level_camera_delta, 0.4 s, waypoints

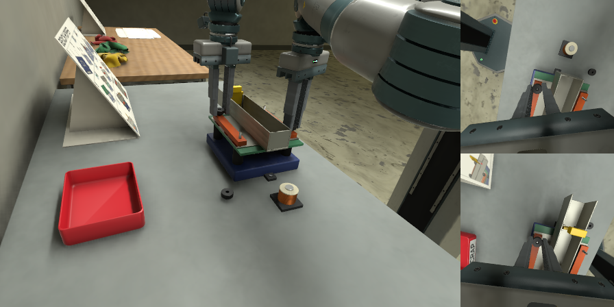R -9 261 655, 0 100 0, 87 0 48, 25. L 167 261 590, 0 100 0, -69 0 -72, 25. Base. Camera 1175, 4 51 86, 100 -7 0

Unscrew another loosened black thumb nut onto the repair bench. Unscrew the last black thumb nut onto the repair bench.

R499500500500374500490 L500500500500374501489 B500500500
